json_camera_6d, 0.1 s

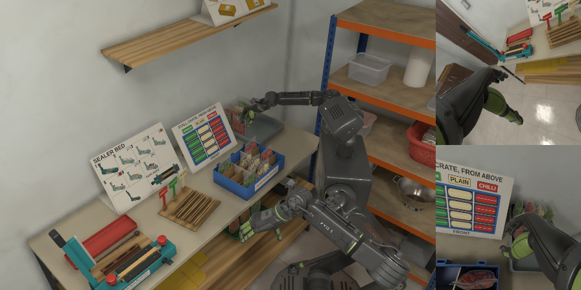R 150 -118 2131, -30 87 39, -52 -49 70, 34, tips 15 22 124, 24 71 125, 6 72 125, -10 40 66, -21 39 59. L 145 302 1284, 4 80 60, 99 6 -14, 96, tips 15 12 123, 21 -106 124, 4 -106 125, -13 -107 122, -28 -104 102. Base. Camera 1361, -4 -80 -60
{"right": {"position": [0.150, -0.118, 2.131], "rotation": [-0.803, -0.008, -0.596, -0.516, -0.492, 0.701], "gripper": 0.034, "thumb": [0.015, 0.022, 0.124], "index": [0.024, 0.071, 0.125], "middle": [0.006, 0.072, 0.125], "ring": [-0.010, 0.040, 0.066], "little": [-0.021, 0.039, 0.059]}, "left": {"position": [0.145, 0.302, 1.284], "rotation": [0.149, -0.597, 0.788, 0.988, 0.062, -0.140], "gripper": 0.096, "thumb": [0.015, 0.012, 0.123], "index": [0.021, -0.106, 0.124], "middle": [0.004, -0.106, 0.125], "ring": [-0.013, -0.107, 0.122], "little": [-0.028, -0.104, 0.102]}, "base": [0.000, 0.000, 0.000]}

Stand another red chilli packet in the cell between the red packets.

{"right": {"position": [0.146, -0.129, 2.146], "rotation": [-0.871, -0.058, -0.487, -0.384, -0.538, 0.751], "gripper": 0.034, "thumb": [0.015, 0.023, 0.124], "index": [0.024, 0.071, 0.125], "middle": [0.006, 0.072, 0.125], "ring": [-0.010, 0.040, 0.066], "little": [-0.021, 0.040, 0.059]}, "left": {"position": [0.145, 0.302, 1.284], "rotation": [0.149, -0.598, 0.788, 0.988, 0.061, -0.141], "gripper": 0.096, "thumb": [0.015, 0.012, 0.123], "index": [0.021, -0.106, 0.124], "middle": [0.004, -0.106, 0.125], "ring": [-0.013, -0.107, 0.122], "little": [-0.028, -0.104, 0.102]}, "base": [0.000, 0.000, 0.001]}
